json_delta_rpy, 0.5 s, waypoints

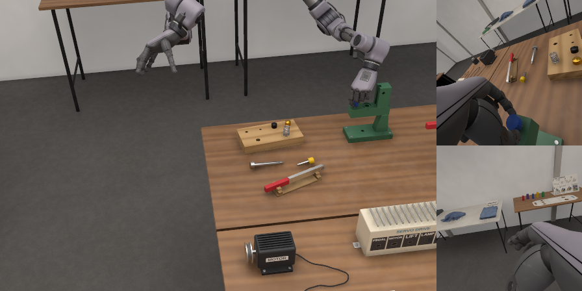R 723 -307 497, 69 -13 -71, -27 -96 -9, 96, tips 15 -12 123, 26 105 124, 5 106 125, -16 106 122, -40 102 103. L 539 448 172, 1 1 -100, -74 67 0, 9, tips 14 -30 124, 22 -65 126, 5 -44 66, -11 -40 59, -27 -38 54. Base. Camera 2187 -235 1330, -78 6 -62, 11 99 -4

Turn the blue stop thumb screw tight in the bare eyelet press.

{"right": {"position": {"x": -0.6, "y": -0.3, "z": -0.3}, "thumb": {"thumb_x": 0.0, "thumb_y": 0.1, "thumb_z": 0.0}, "index": {"index_x": 0.0, "index_y": -0.1, "index_z": 0.0}, "ring": {"ring_x": 0.0, "ring_y": -0.1, "ring_z": 0.0}}, "left": {"position": {"x": -3.9, "y": 0.9, "z": -0.4}, "rotation": {"roll": -0.2, "pitch": 0.4, "yaw": 54.8}, "grip": 0.16, "thumb": {"thumb_x": -0.3, "thumb_y": 5.0, "thumb_z": -0.1}, "index": {"index_x": 0.3, "index_y": -5.3, "index_z": -0.9}, "middle": {"middle_x": 0.0, "middle_y": -0.1, "middle_z": 1.8}, "ring": {"ring_x": 0.0, "ring_y": 0.4, "ring_z": 1.5}, "little": {"little_x": 0.0, "little_y": 0.0, "little_z": 1.2}}}
